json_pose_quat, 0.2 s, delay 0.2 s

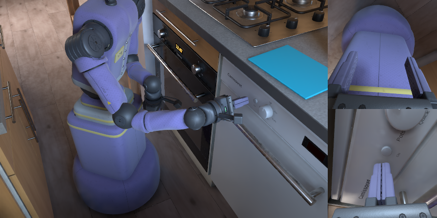R 564 -69 742, 68 73 -2, 34 -34 -88, 0. L 226 3 502, 0 0 -100, 0 -100 0, 68. Camera 607 -853 1366, -28 70 -66, 94 35 -3
{"right": {"position": [0.564, -0.069, 0.742], "rotation": [0.566, -0.710, 0.088, -0.410], "gripper": 0.000}, "left": {"position": [0.226, 0.003, 0.502], "rotation": [0.001, -1.000, 0.000, 0.001], "gripper": 0.068}}

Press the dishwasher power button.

{"right": {"position": [0.586, -0.060, 0.743], "rotation": [0.566, -0.706, 0.097, -0.414], "gripper": 0.005}}
